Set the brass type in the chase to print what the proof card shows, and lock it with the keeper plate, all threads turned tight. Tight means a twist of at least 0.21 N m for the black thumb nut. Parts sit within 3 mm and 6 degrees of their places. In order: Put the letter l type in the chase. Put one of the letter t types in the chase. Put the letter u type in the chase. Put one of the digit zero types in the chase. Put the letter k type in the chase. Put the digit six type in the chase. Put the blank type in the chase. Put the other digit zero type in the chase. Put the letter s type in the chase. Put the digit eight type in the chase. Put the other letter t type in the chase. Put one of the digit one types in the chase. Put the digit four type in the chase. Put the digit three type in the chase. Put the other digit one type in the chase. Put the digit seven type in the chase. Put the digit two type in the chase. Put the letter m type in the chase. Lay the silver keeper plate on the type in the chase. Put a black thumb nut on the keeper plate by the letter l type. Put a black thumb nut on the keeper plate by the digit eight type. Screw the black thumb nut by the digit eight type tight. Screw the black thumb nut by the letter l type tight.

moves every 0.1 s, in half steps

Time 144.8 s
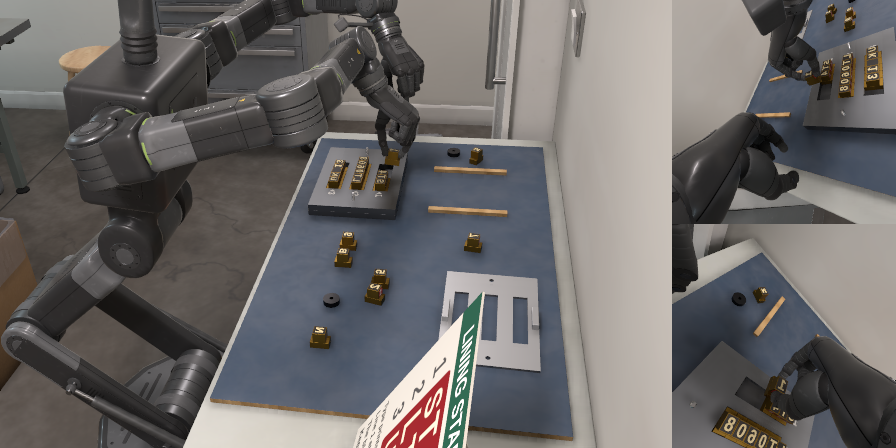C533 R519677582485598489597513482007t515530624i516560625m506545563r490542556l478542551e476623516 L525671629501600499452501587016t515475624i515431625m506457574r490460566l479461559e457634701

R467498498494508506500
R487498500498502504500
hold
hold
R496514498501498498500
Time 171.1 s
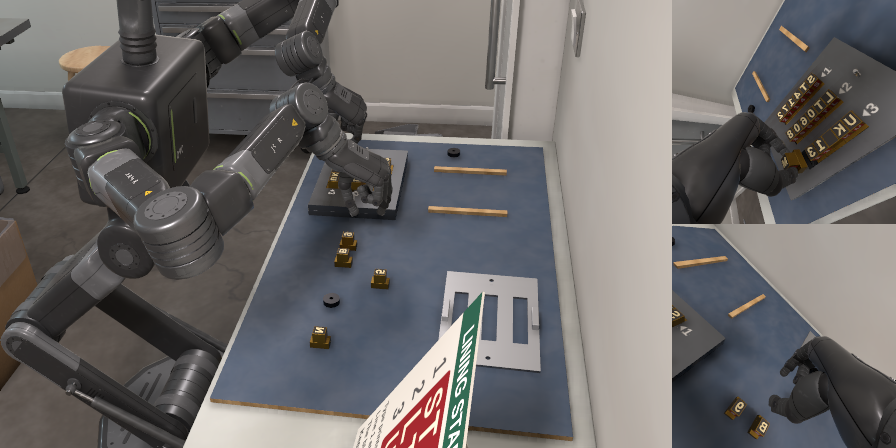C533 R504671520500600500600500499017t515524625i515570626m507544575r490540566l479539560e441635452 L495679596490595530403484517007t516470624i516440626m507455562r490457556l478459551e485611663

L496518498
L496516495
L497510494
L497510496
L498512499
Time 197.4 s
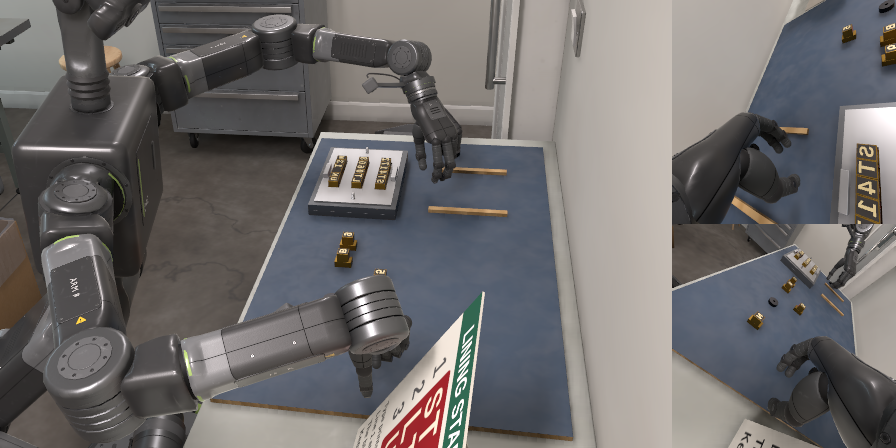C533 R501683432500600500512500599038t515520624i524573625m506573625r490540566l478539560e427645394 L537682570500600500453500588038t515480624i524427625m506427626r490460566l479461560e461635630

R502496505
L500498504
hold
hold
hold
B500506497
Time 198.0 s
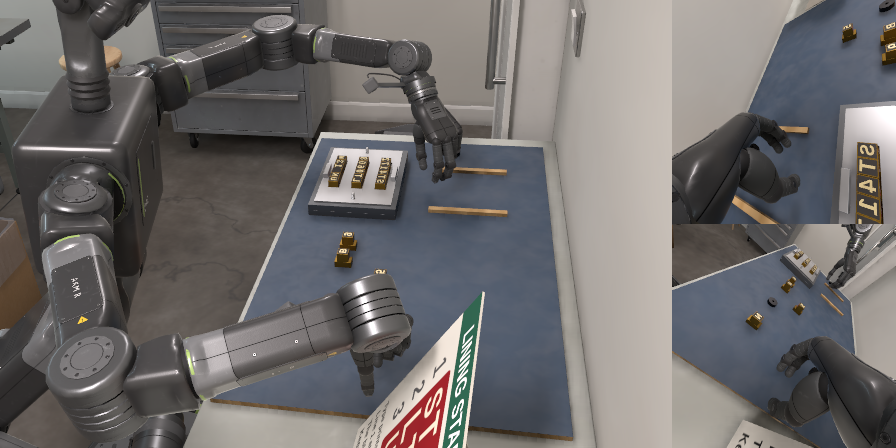C533 R502682433500600500512500599038t515520624i524573625m506573625r490540566l478539560e428645394 L538682571500600500453500588038t515480624i524427625m506427626r490460566l479461560e461635630

B501517493
B503530488
R498494512 B504541483
B505550479
B505557476
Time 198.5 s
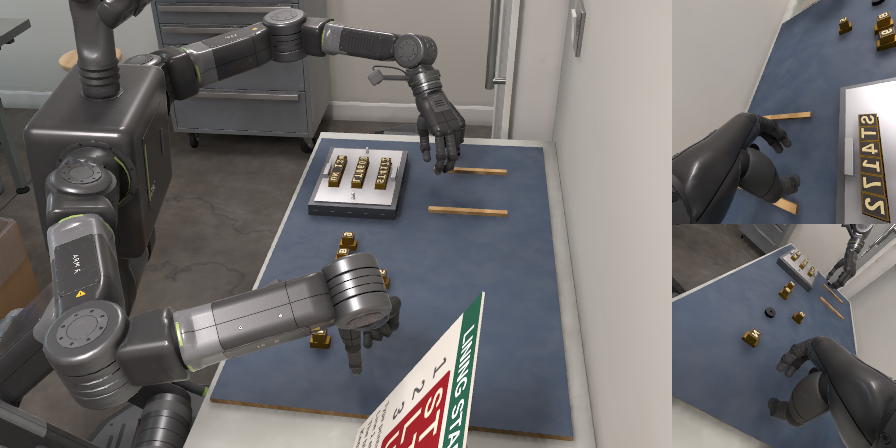C533 R498682445500600500517500599038t515520624i524573625m506573625r490540566l478539560e422645410 L541683581500600500457500590038t515480624i524427625m506427626r490460566l479461560e467635644

B506563474
B506564473
B507564473
B506561474
B506558476
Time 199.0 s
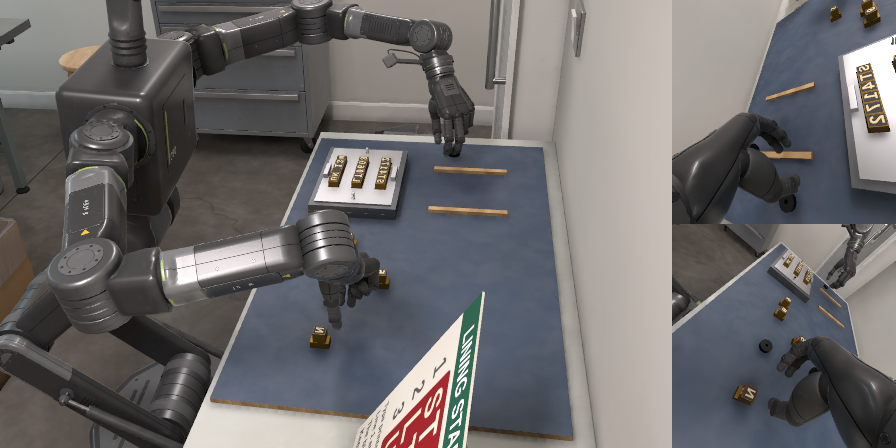C533 R492682468500600500527500596038t515520624i524573625m506573625r490540566l478539560e413645441 L548682599500600500467500594038t515480624i524427625m506427626r490460566l479461560e481635669

B505550479
B504541483
B502530487
B501518492
hold
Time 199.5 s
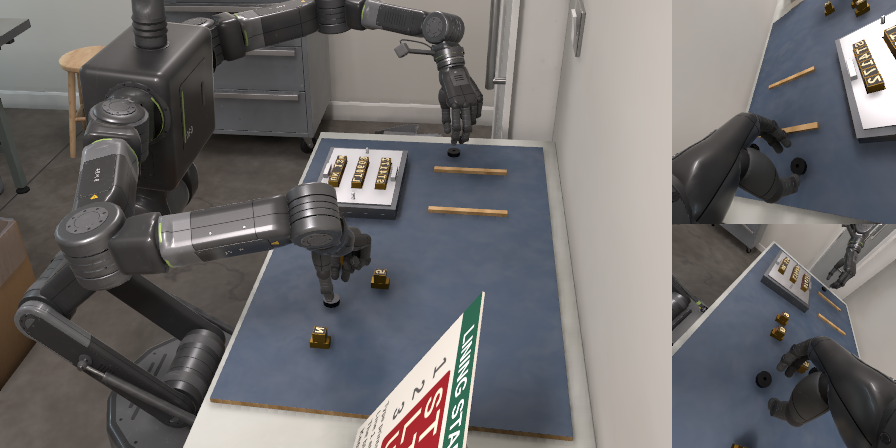C533 R490682483500600500533500595038t515520624i524573625m506573625r490540566l478539560e409645460 L554683610500600500472500596038t515480624i524427625m506427626r490460566l479461560e491635684

hold
hold
hold
hold
R493514526 L503518511
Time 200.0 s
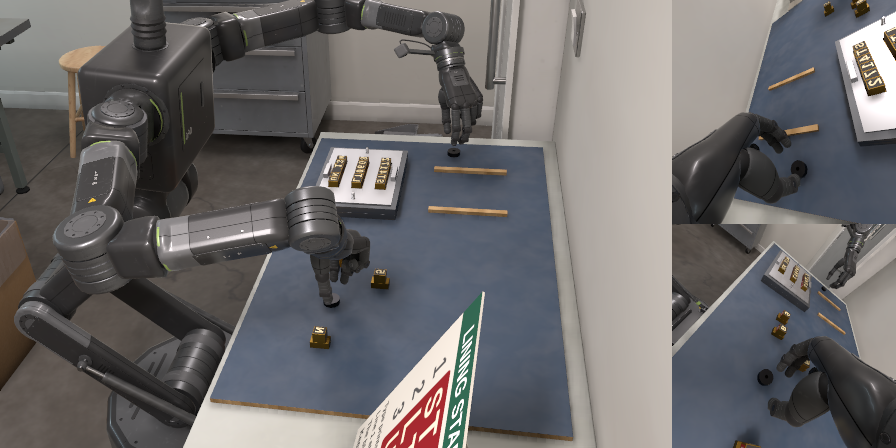C533 R489683482500600501533500594038t515520624i524573625m506573625r490540566l478539560e409645460 L553682609500600500472500596038t515480624i524427625m506427626r490460566l479461560e491635684

R488534539498502499500 L507538513498502499500
R489540528 L504542509
R495530513 L502532505
R498522504 L499522502
R497514501t500503500i500497500m500498500 L497514501t500497500i500502500m500503500
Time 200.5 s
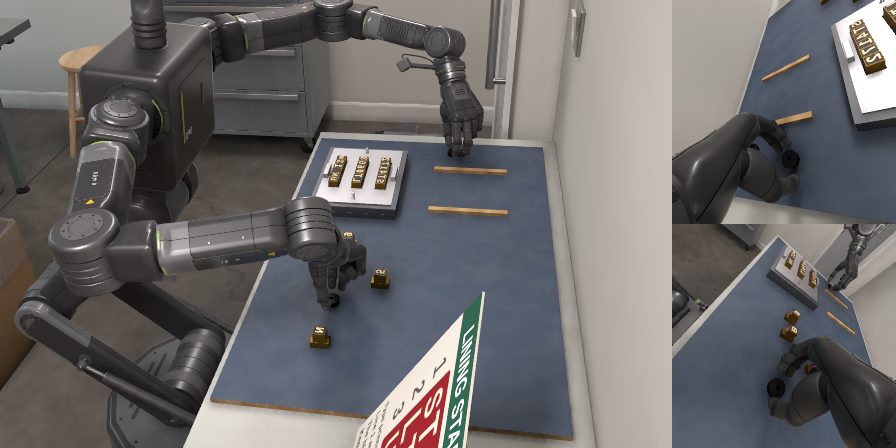C533 R488691487500600500533500594038t515520624i524573625m506573625r490540566l478539560e407647459 L555692611500600499473501596038t515480624i524427625m506427626r490460566l479461560e491640684

R497506501t500505500i500495500m500495500 L497504501t500495500i500504500m500505500
R499500502 L499500502i500504500m500505500
Rt500504500i500495500m500495500 Lt500496500i500504500m500506500
Rt500504500i500495500m500495500 Lt500497500i500504500m500505500
Ri500495500m500495500 Lt500497500i500504500m500506499
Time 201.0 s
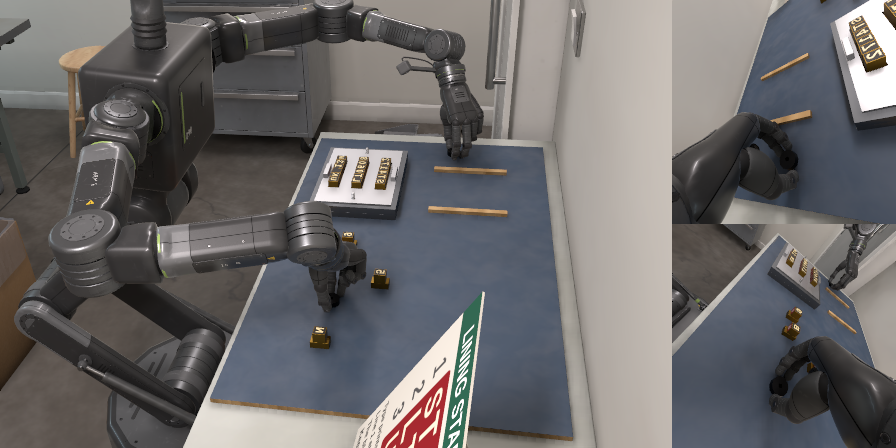C533 R488692487500600500534500594026t515526624i524566625m506566625r490540566l478539560e407647459 L555693610500600499473501596026t515474624i524432625m506434626r490460566l479461560e491641684

Rt500504500i500495500m500495500 Lt500497500i500504500m500506499
Rt500499500i500499500m500495500 Lt500496500i500504500m500505500
Rt500503499i500498499m500499499r500500499l501500499 Lt500501500i500505500m500499500
Rt500508498i499497499m500498499r500500498l501500498 Lt500497499i500501499m500501499l500500499
Rt501512497i499496498m500498498r500500497l501500497 Lt500492498i499502499m500503498r500500498l500500498
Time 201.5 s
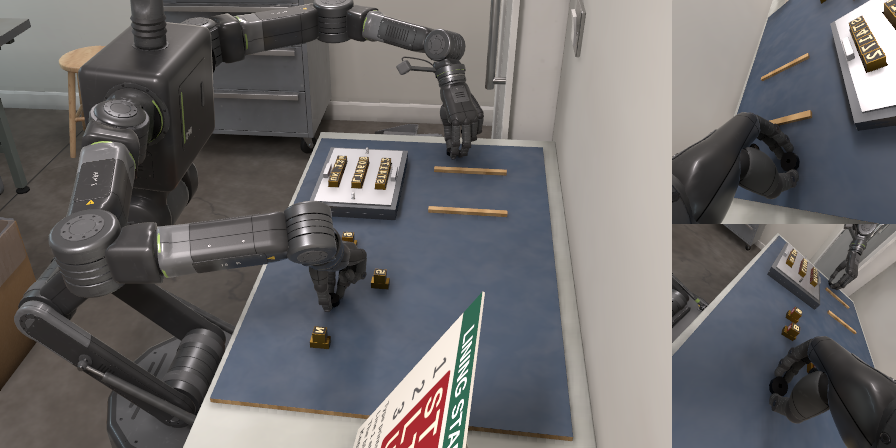C533 R488692487500600500534500594022t515527624i524564625m506563625r490540566l479539559e407647459 L555692610500600499473501596022t515474624i524436626m506437625r490460566l479461560e491641684

Rt501508498i499497499r500500497 Lt501490498r500500497l501500497
Rt501508499i500495499m500496499r500500497l500500497 Lt501493499
Rm500496499r500500497 Li500503499r500500497l501499497
Rr500500497l500500498 Li500504499r500500497
Rt501508498r500500497l501501498 Lt501492498i500505499m500505499l500500498
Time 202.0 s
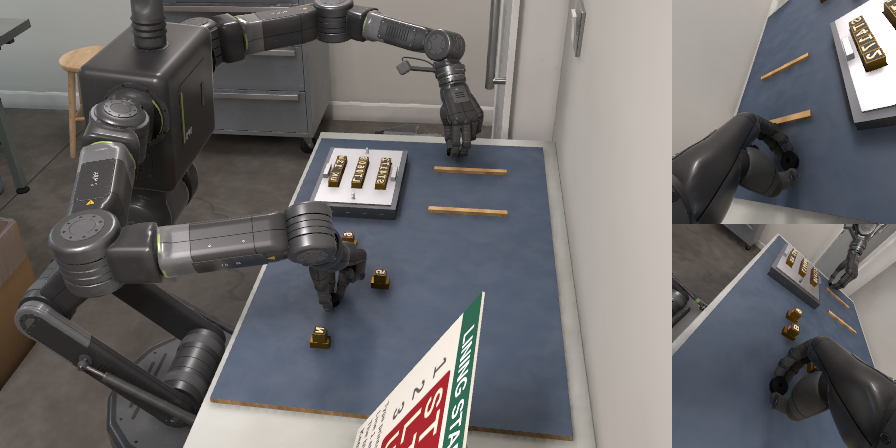C533 R488692487500600500534500594021t515528624i524564625m506563625r490540561l479540555e407647459 L555693611500600499473501596021t515472624i524435625m506438625r490460562l479460556e491641684

Rt501509498l501501498 Lr500500497l500500498
Rr500501497l500501498 Ll500500498
Rl500500498 Lr500499497l500499498
Rm500496498l500500498
Rt501509497r499501499l500501498
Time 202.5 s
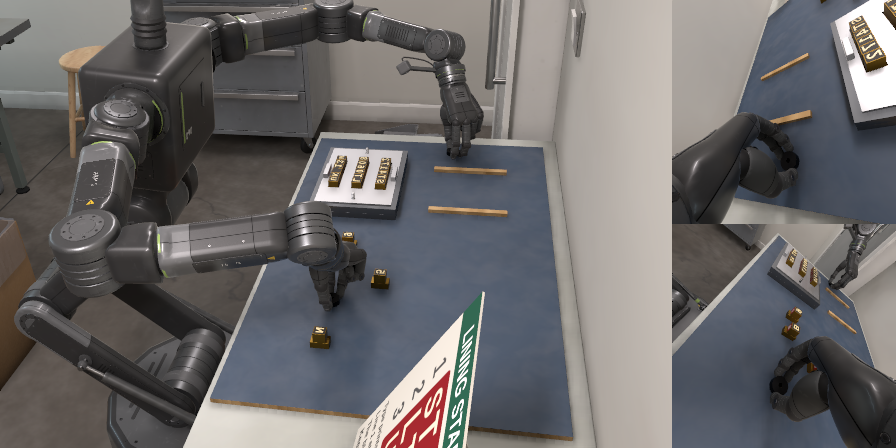C533 R488692487500600500534500594021t515528624i524564625m506563625r490541558l479541552e407647459 L555693610500600499473501596020t515472624i524435625m506438625r490459558l479459553e491641684

Rt501510497i499495498r499501499 Li499504499r499499499l500499498
hold
Rr500501499
R496496503i499494499m499495499r500502499 Lr500499499
hold
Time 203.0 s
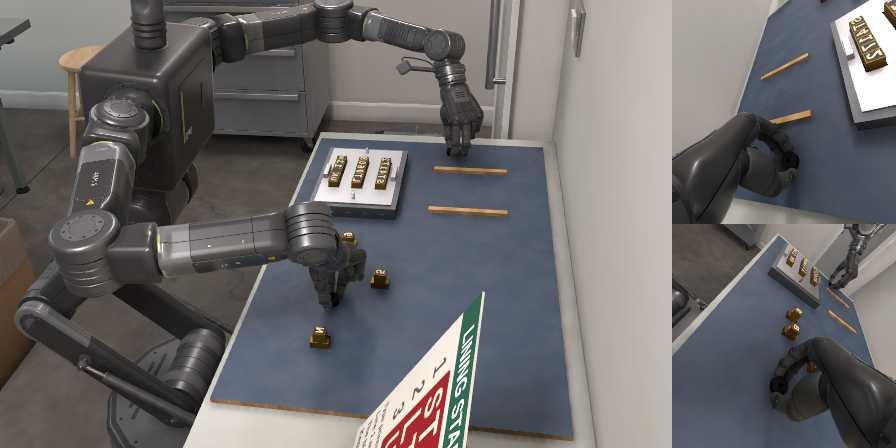C533 R488692487500600500534500594020t515528624i524564625m506563625r490542556l478542551e407647459 L555693610500600499473501596020t515472624i524435625m506438625r490458557l478458551e491641684

Rt502511497m500495498
hold
Lt501491498i499505499r500499500
R499492502 Lm500505498
R499484502
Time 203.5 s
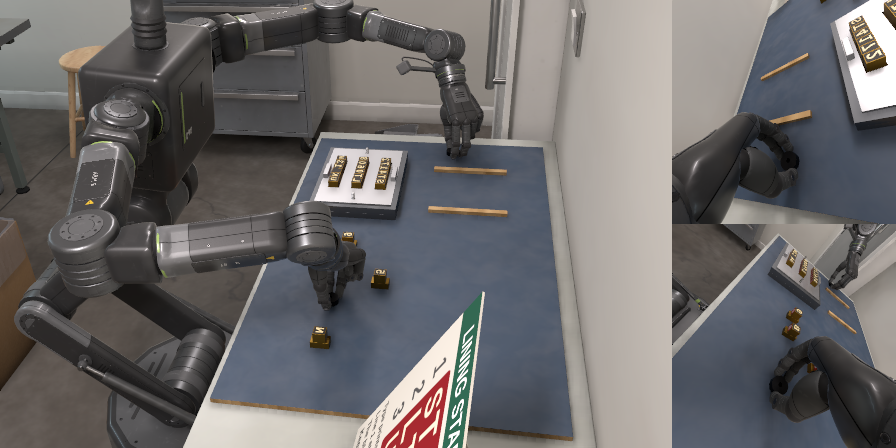C533 R488692487500600500534500594020t516528624i524564626m507563625r490543556l478542551e406647459 L555693610500600499473501596020t515472624i524436625m506438625r490457556l478458551e491641684

R499468502
R498452504
R499448511500492500500 L498494504t501490498
R502452526500478500500 L498484504
R506468549499456502500 L499468502
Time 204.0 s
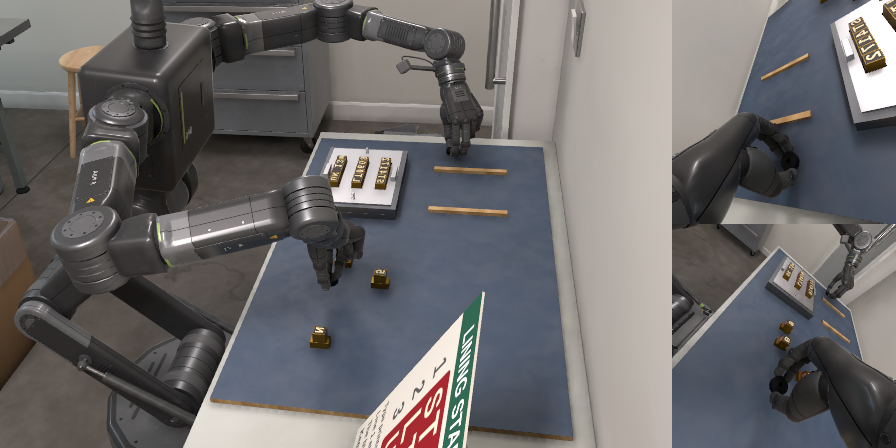C533 R488682489500600500527500596020t516528624i524564626m507563625r490543556l478542551e410645460 L555691611500600500473500596020t515472624i524436625m506439625r490457556l478458551e491640684

R509484575499430502500e587502520 L499452502t501489497
R513496594500412500500 L490448501500494500500
R514496603500404500500 L477454501502480501500i499506498e485462524
R512496600500408500500t500510498i498493498 L460468499502464501500e476446535
R509496592500416500500e601498557 L442482494500450500500e470442543
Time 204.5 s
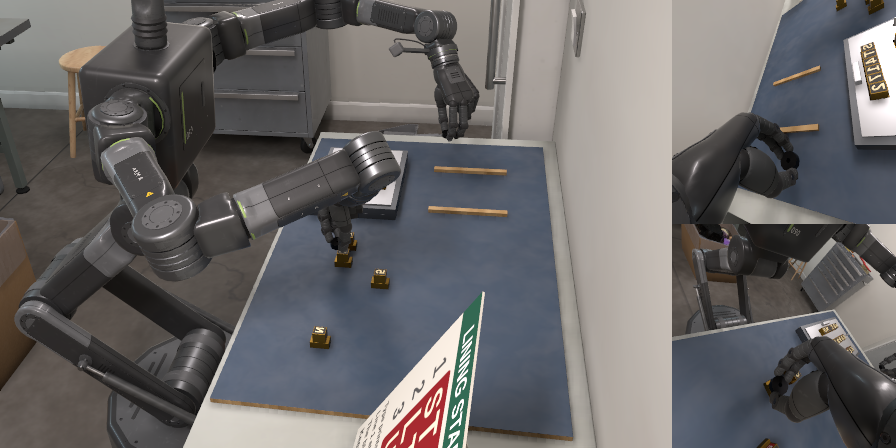C533 R492680512500600500452500588020t516528624i524564626m507563625r490543556l478542551e436647469 L550681610500600500460500592019t515472624i524436625m506439625r490457556l478458551e488631688

R508498582500424500500e588478557 L431496492500442500500
R508498577500428500500e579458556 L427498492500438500500
R508498573500432500500e572448560 L430498491499438502500
R507498570500434500500e567444566 L432500491499438502500e494488503
R510498578500426500500e569434583 L424498488499432502500e510518494
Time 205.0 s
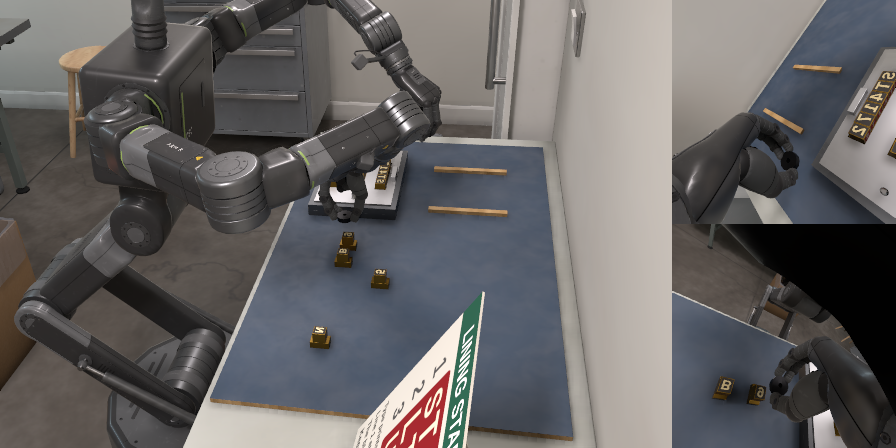C533 R495680532500600500408500540020t515528624i524563626m507563625r490543556l478542551e456637484 L532681608500600500418500557019t515472624i524436625m506439625r490457556l478458551e482621695

R511498588500416500500e568428601 L415498488500422500500e522516476
R511496593500412500500e561422615 L413496489500418500500
R512496591500412500500e550434621 L411496488500418500500
R509498575500426500500e533450602 L424496488502432501500e529470422
R505498553501448498500e520472572 L446496491502452501500e517468439
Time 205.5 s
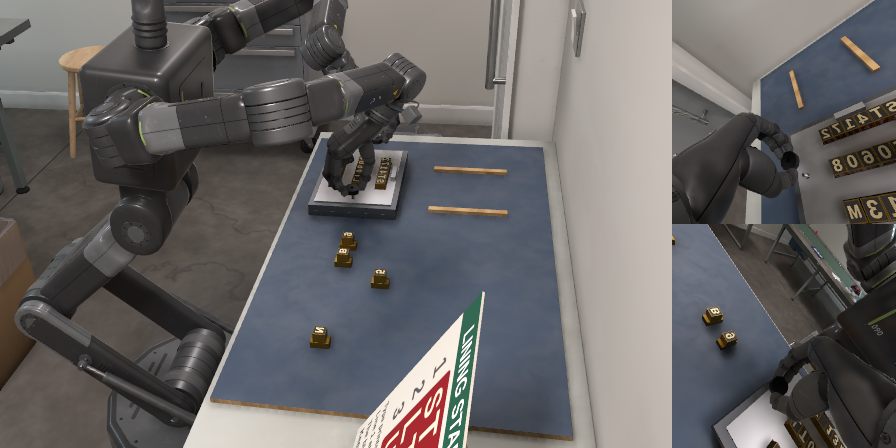C533 R498680555499600499406499466020t515528624i524563626m507563625r490543556l478542551e471619512 L511680606501600499400501492019t515472624i524436625m506439625r490457556l478458551e488619682

R501498528501470498500e509490537 L469498494502472501500e510484460
R500498509e506496515 Le504494484
Re501498503
hold
L497498501502500501500
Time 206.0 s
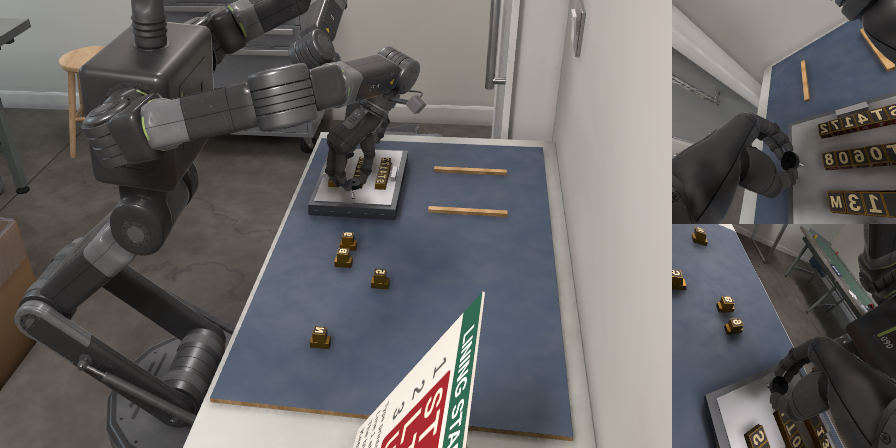C533 R499680559500600500412500453020t515528624i524563626m507563625r490543556l478542551e472617517 L507680605501600499402500480019t515472624i524436625m506439625r490457556l478458551e489616678

hold
R496498498
R497500496
hold
R496498498t502511497m499497499
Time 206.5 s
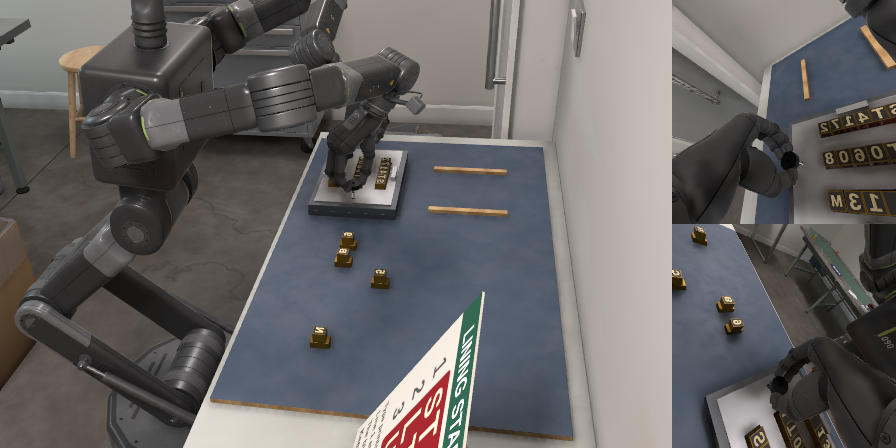C533 R499680559500600500411500454020t515528624i524563626m507563625r490543556l478542551e472618517 L507680605500600500402500480019t515472624i524436625m506439625r490457556l478458551e489616677

Lm500506497
hold
R498498499 L497498496
R497500494 L497500494
R496504491500502500500 L497502494
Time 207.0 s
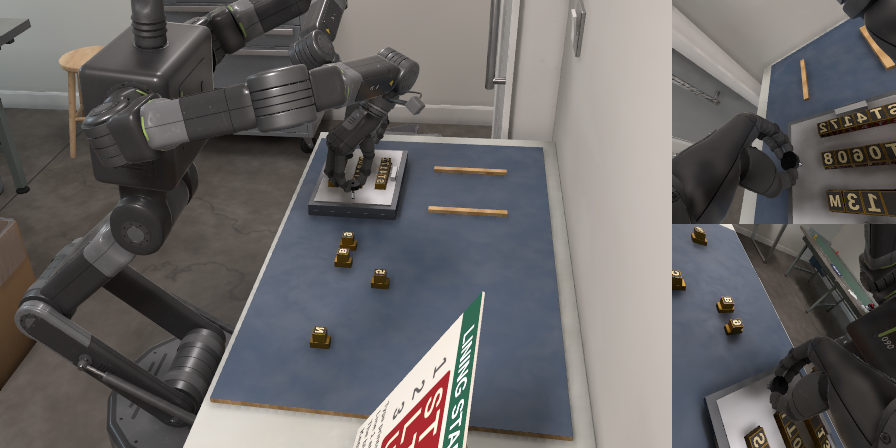C533 R499680558500600500411500454020t516528624i523564626m506563625r490543556l478542551e472618516 L507681605500600500402500480019t515472624i524436625m507439625r490457556l478458551e490616677

R497506494 L498504495
R496506498 L499506497
R498506499 L498506499
R498506499 L497506501
R498506499t500511497 L497506501
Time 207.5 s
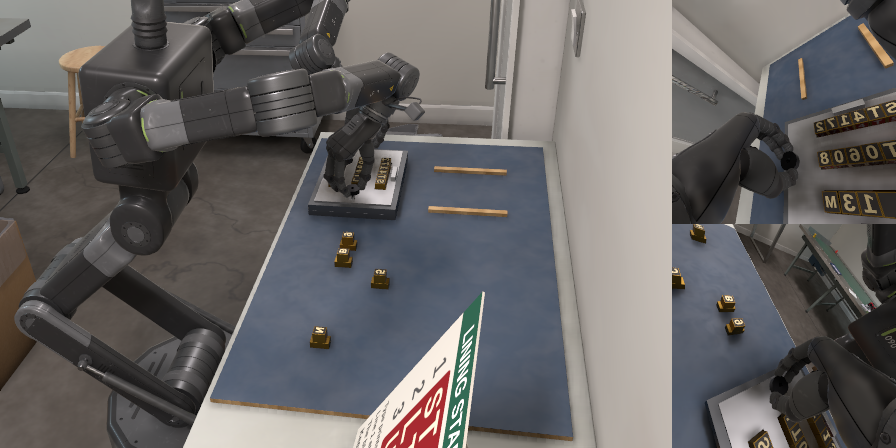C533 R498683558500600500411500454020t516528624i523564626m506563625r490543556l478542551e472619516 L507683604500600500402500480019t515472624i524436625m507439625r490457556l478458551e490617676

R497506501 L498506499
hold
hold
hold
hold
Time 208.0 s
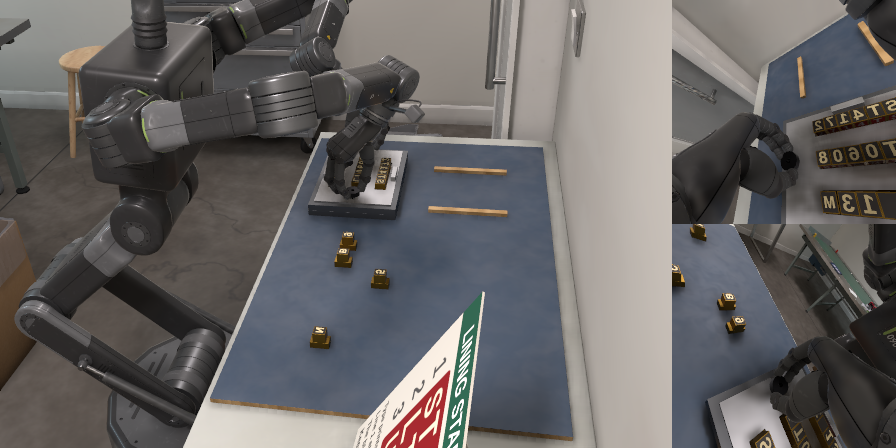C533 R498684558500600500411500454020t515528624i523564626m506563625r490543556l478542551e472619516 L507684604500600500402500480019t515472624i524436625m507439625r490457556l478458551e490618676

hold
L496496498
L495496497
hold
hold
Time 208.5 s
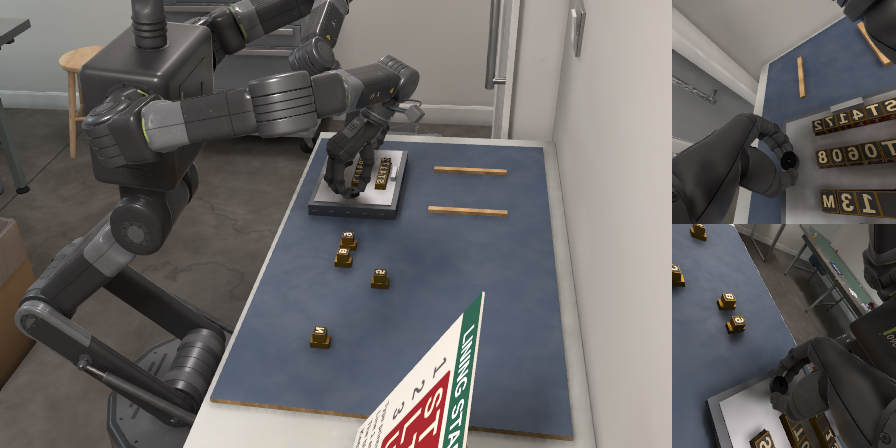C533 R498684558500600500411500454020t515528624i524564626m506563625r490543556l478542551e472619516 L507683604500600500402500480019t515472624i524436625m507439625r490457556l478458551e490618675

R496500498 L496500498
R496504498501504498500 L496504498500504500500
R498504499500522500500 L496504498500524500500
R498502499502548501500 L498502499499548502500
R497500501500578500500e490506467 L499500497499578502500e473516579
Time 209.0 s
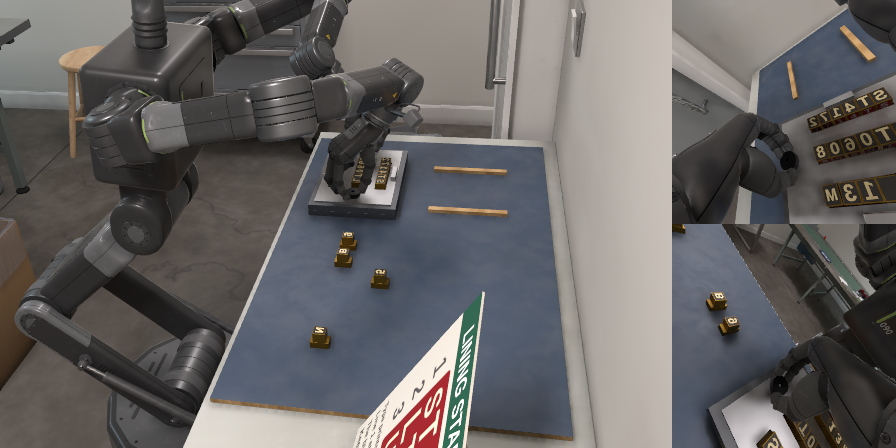C533 R499684558500600500405500470020t514528624i524563626m506563625r490543556l478542551e472621514 L507684604500600500400500497019t515472624i524436625m507438625r490457556l478458551e489619680

R496500500501600498500 L497498496498600499500
R496500498500602500500e476504444 L497498496498602499500t503489497i499505499m499506498e453516586
R496500498502594501500e469496440 L497498496498596499500
R496500498503586499500 L497498496500588500500e470504543
R496500498503580499500e465514435 L497500496498580499500
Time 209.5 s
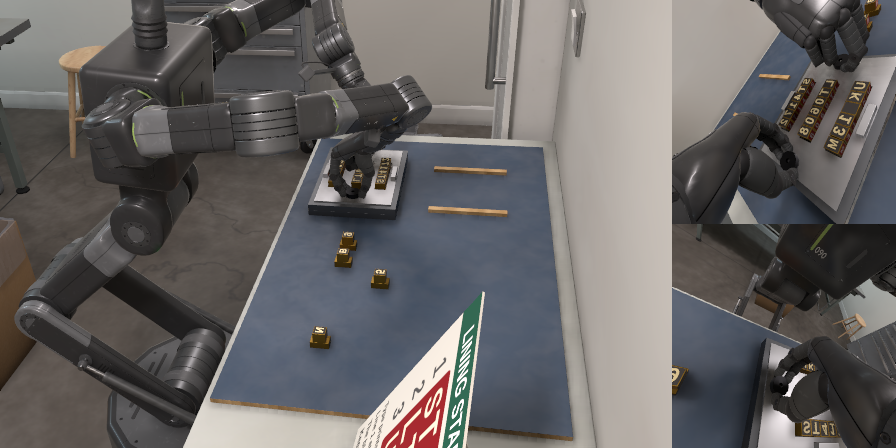C533 R498685558500600500415500553020t513528624i523563625m506562625r490543556l478542551e465620499 L507685604500600501433499574019t516472624i523435625m506439625r490457556l478458551e480623699

R498498499500574500500 L497498496498576499500
R498500499500574500500t504511497 L498498495498574499500e505530503
R497500501501576498500 L498498495498576499500e515558497
R496500498501576498500 L496498495500578500500t500488497m500503499e524568486
R496500498502584501500 L495498497500586500500
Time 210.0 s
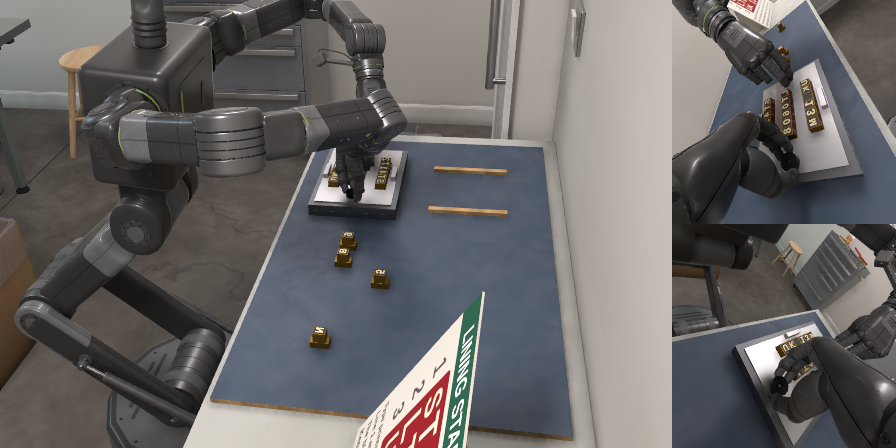C533 R499685558500600499469501595020t514528624i523563625m506562625r490543556l478542551e454620485 L508685603500600500495500600019t517473624i523436625m505440624r490457556l478458551e481633700

R498500499500596500500e444458465 L496498495500598500500
R496500498501602498500 L496498495500604500500
R496500500501598498500e455404516 L495498497500602500500
R497500501500592500500 L495498497500594500500e540510422
R498500499498572499500e482382579 L495498497500574500500t498488497i500504499
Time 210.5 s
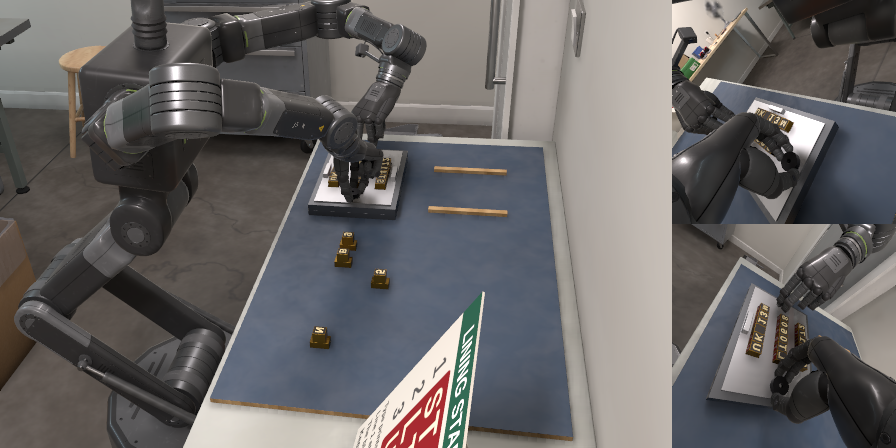C533 R499685558499600500553500585020t514528624i523563625m506562624r490543556l478542551e442599487 L507685603500600499574501568019t517473624i523436625m505441625r490457556l478458551e491639684

R496498498498550499500e489432553 L496498498501552498500
R496500498500536500500e497472526 L496498498503540499500
R496500498500534500500e500484516 L495498497503536499500
R496500500498534499500e502496508 L495498497503534499500
R497500501496532498500e507514492 L496498498503534499500
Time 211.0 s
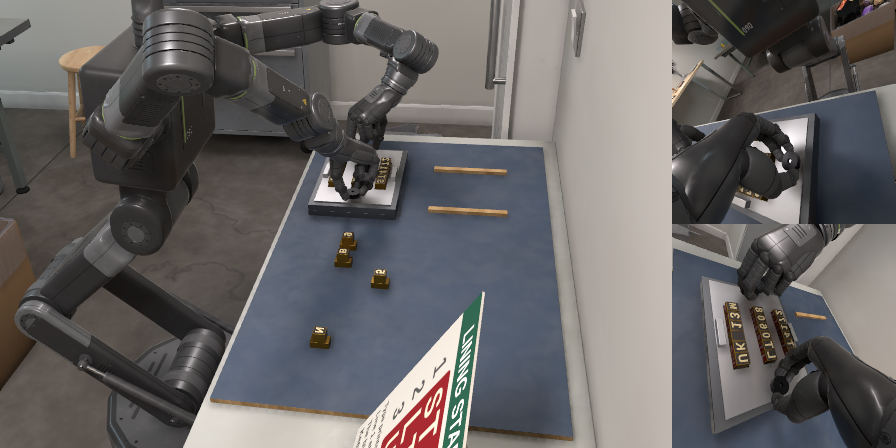C533 R499685558500600501581500558020t513528624i523563625m505563625r490543556l478542551e440589494 L507685603500600499594501535019t516473624i524436625m505441624r490457556l478458551e495639674

R497500501498538499500e512532477 L496498498503538499500t498488497m501501500
R498500499497560501500t506511498i499493498e527552471 L494498499501562498500t498488497
R498500499498584499500e545558488 L494498499501586498500e512470432
R498500499498602499500 L494498499501602498500m500502499e508436422
R498500499498610499500 L494498499502610496500e498412424
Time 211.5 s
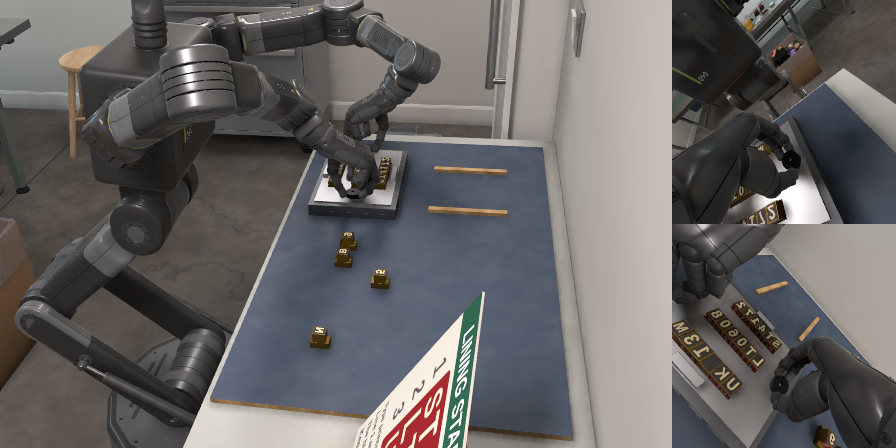C533 R499685557499600501600501501020t515529624i524564626m506563625r490543556l478542551e447599492 L507685603499600498597500474018t516471624i524436625m507440625r490457556l478458551e497633661

R497500501496598498500 L495498502502600496500i499506498e493416430
R499498502496576498500 L496498503503576499500e490442451
R499498502497546501500 L499496502503546499500
R500500500 L499496502503520499500
R500500500497504501500t503510497i499491497m501497499
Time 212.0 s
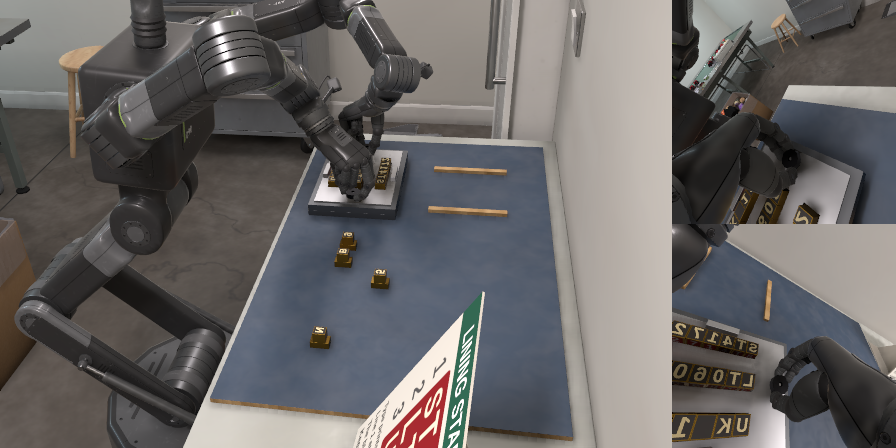C533 R498685557500600501584500446020t516529624i524564626m506563625r490543556l478542551e456596506 L506685603499600499567500425018t515470624i525435625m506440625r490457556l478458551e495621651

hold
R499498502498500499500t502509498i499492498 L497498501t500492498
Rt501504499i499497499m500499500 L497498501501500498500t500496499i499503499m500501499
Rt500500501i500501500m499500500 Lt500501500i500499500m500499500
Rt500499500i500501500m499501500
Rt500498500i500502500m499502500 Lt500502500i500498500m500498500
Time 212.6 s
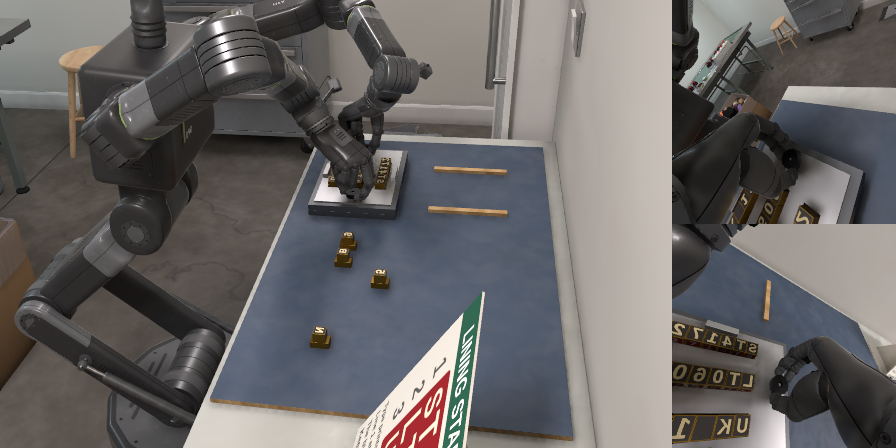C533 R498685557500600500584500446023t515527624i524565626m506564625r490543556l478542551e456596507 L506685603500600500566500425021t515472624i525433625m506439625r490457556l478458551e495621651

Rt500498500i500502500m500503500 Lt500502500i500498500m500497500
Rt501496500i500504500m500504500 Lt500504500i500496500m500496500
R498498499t500497500i500505500m501505500r500498504l500499504 Lt500504500m500492500r500502503l500501504
Rr500499503l500499503 Li499498500r500501503l500501503
Rr500498507l501498506 Lr500502507l501502506
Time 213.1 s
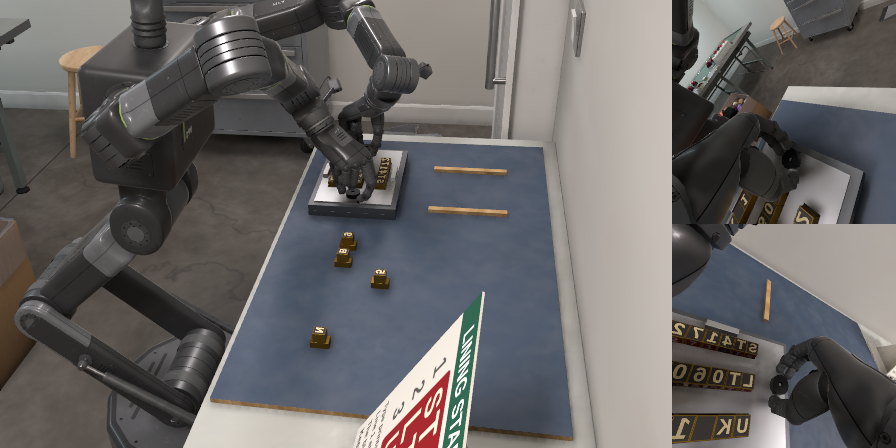C533 R498685557500600500584500446032t515524624i524571626m506570625r490542559l478541554e456596507 L506685603500600500566500425031t515476624i524429625m506430625r490458559l478459554e495621651

Rm500501500r500499504l500500503 Lm500498501r500500504l500500503
R499496502500484500500m500501500r500500504l500500503 L501496503500484500500r500500504l500500503
R497494501500460500500i500499500r500500502l500500502 L504494502500460500500r500500502l500500502
R498494499500430500500r500500502 L504494502500430500500r500500502e499502527
R498498499500404500500r500500502 L500496500500404500500
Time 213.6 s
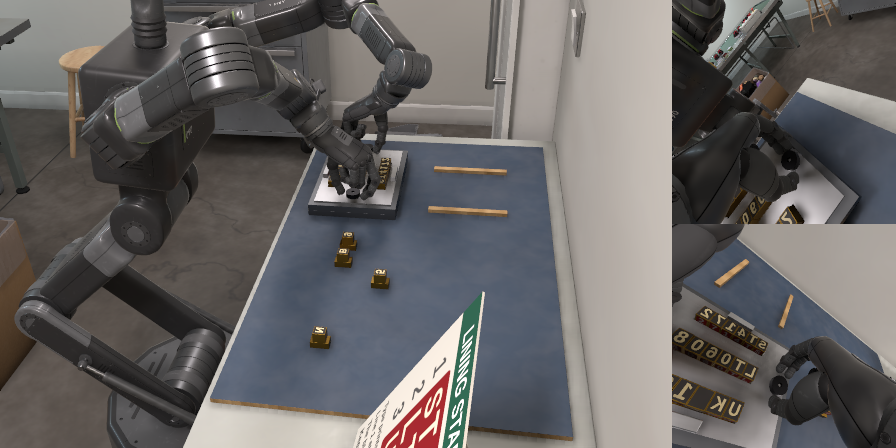C533 R499684557500600500598500480032t515523624i524571626m506571625r490541564l478540558e452597499 L507684603500600500589500454032t515477624i524429625m506429626r490459564l478460558e495621654

R496498498500400500500r500500502l500500501e445528413 L499498502500398500500r500501501l500500501e495504559
R497498501500406500500r500499501e449518434 L499498502500406500500r500501501
R496498503502414501500r500499501e457500461 L498498504498416499500
R499498502502426501500l501499501 L498498504497428501500r500500501l501501501
R500496500501440498500 L498498504499440502500
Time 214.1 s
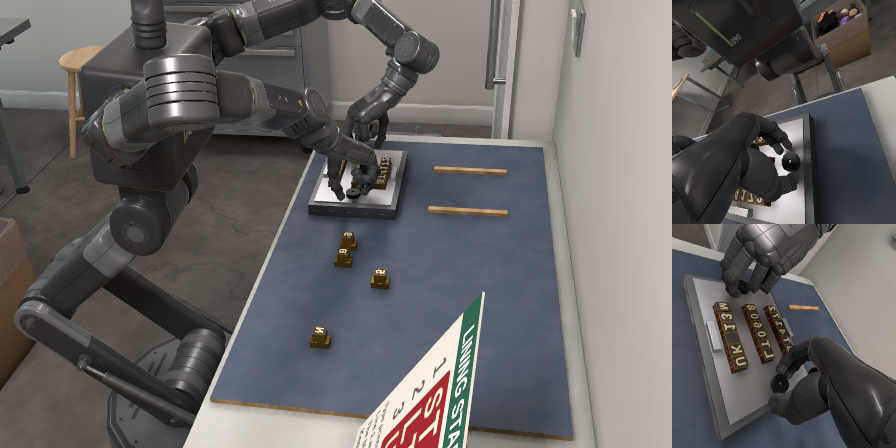C533 R498684557499600499583501555032t515523624i524570626m506571625r490540566l479539559e441600485 L507684603500600500595500530032t515477624i524429625m506429626r490460566l479461559e493621670

R500496500501444498500e494530474 L499498502500444500500
R500498500501444498500e501564460 L497498501500444500500e487510554
R500500500500438500500e510594456 L498498499498440499500
R498500499500434500500e518606467 L497500501498436499500
R497498501500430500500e523602478 L499496502500432500500e485494535
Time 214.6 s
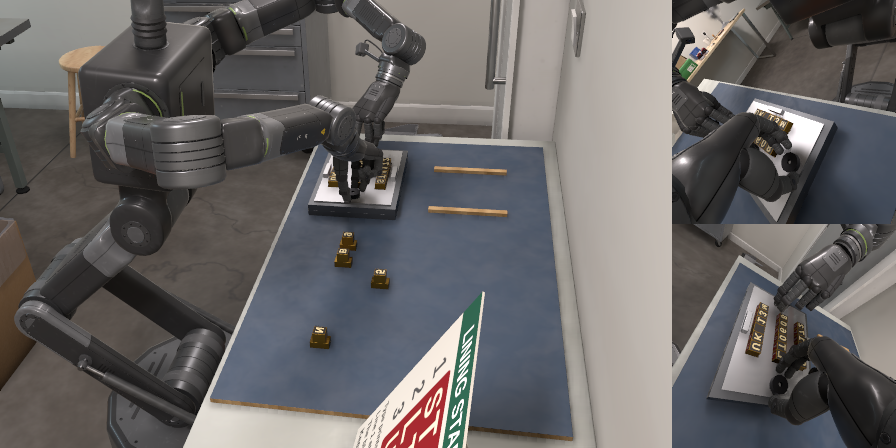C533 R499684557500600500542500591032t515523624i524570626m506571625r490540566l479539560e442618476 L507684603500600500565500576032t515477624i524429625m506429626r490460566l479461560e489622683

R497498501500418500500e535598499 L498498504500420500500e464474553
R498498499500402500500 L498498504498402499500
R497498501500398500500 L496498503498398499500e451438540
R498498504501404498500 L497496501498406499500
R499498502500414500500 L496496498500416500500e458388468
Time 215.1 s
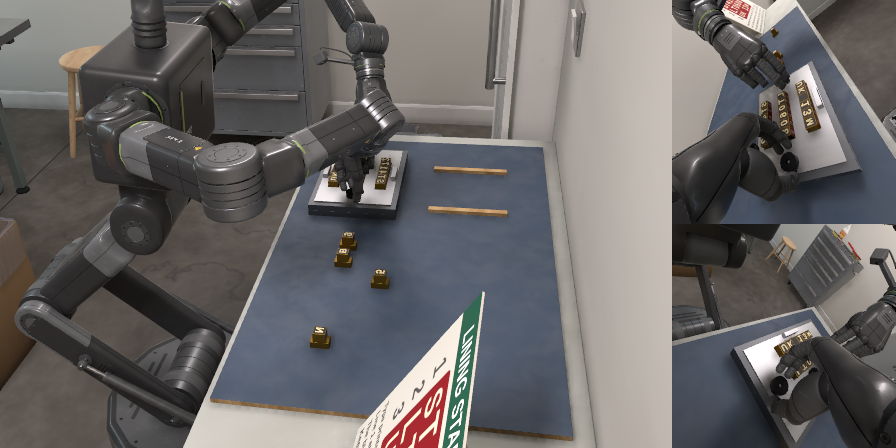C533 R498684557500600500460500592032t515523624i524570626m506571625r490540566l479539560e454634482 L507684604500600500486500599032t515477624i524429625m506429626r490460566l479461560e478609694

R500500500500432500500 L496498498500432500500
R500498500500450500500 L498496499500450500500e471418448
R498498499498460499500 L497496501500460500500e484460471
R499498502498464499500 L497498501500464500500e492482485
R499498502498464499500 L499498502500464500500e497490489
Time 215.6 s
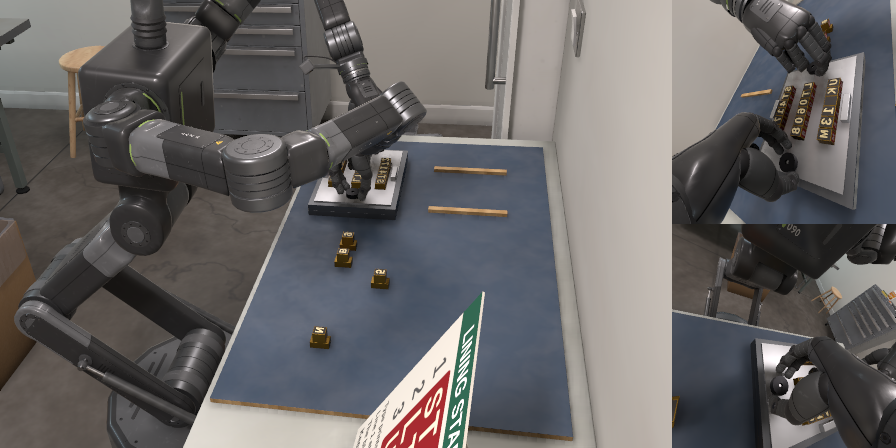C533 R499684557500600501425500566032t515523624i524570626m506571625r490540566l479539560e463636492 L507684604500600500446500584032t515477624i524429625m506429626r490460566l479461560e471591684

R499498502498466499500e519492528 L498498499500464500500e504506500
R498498499498452499500e523486537 L498498499500450500500e518532517
R498498499500430500500 L498500499500430500500e535556519
R499500502500416500500e533490561 L500496500500414500500e543554496
R499500502498404499500e529460568 L500496500500400500500
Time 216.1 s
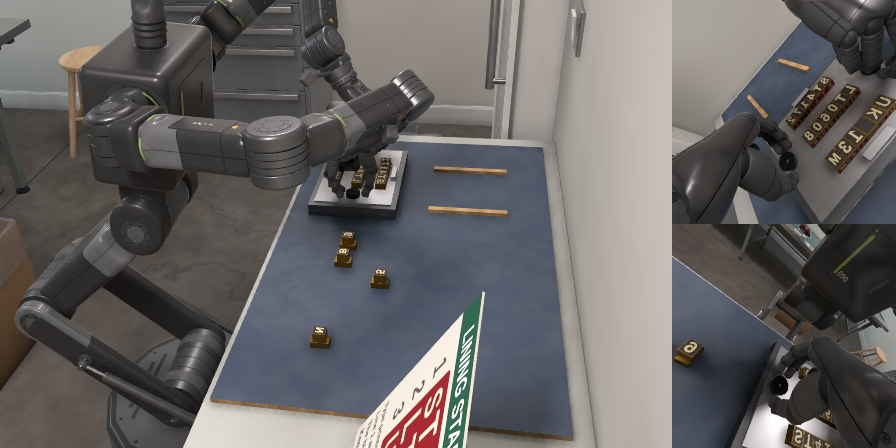C533 R499685558500600501401500513032t515523624i524570626m506571625r490540566l479539560e470634503 L507684604499600500408499540032t515477624i524429625m506429626r490460566l479461560e477599685

R497498501498396499500t500502500i500497500m500498500e521434571 L498498499501396498500t500498501i500503500m500504500
R496496498498410499500t500504500i500494500m500495500e511436559 L496498495501410498500t500496501i500505500m500506500
R496498498500434500500e507456542 L495498497502434501500t500496500i500505500
R498498499500464500500t500504500i500495500m500495500 L496498498502464501500t500494500i500505500m500504500
R499498502500492500500t499504500m500496500 L498500499502490501500t500492498i500503499m500504498r500500499l500500499
